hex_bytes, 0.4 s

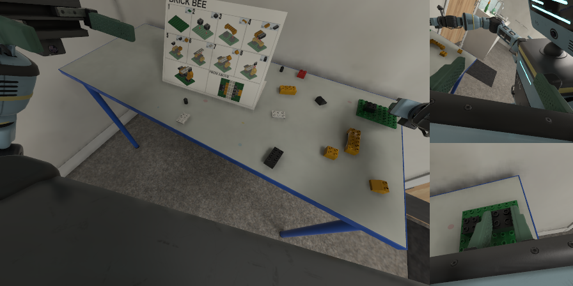R 631 394 391, 44 54 72, 86 -1 -52, 30. L -155 92 215, 91 7 -41, -37 -33 -87, 110. Base. Camera 453, 0 84 54, 100 0 0

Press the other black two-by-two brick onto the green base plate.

7998038E67EF81981BFF6800800800800800800000800800800
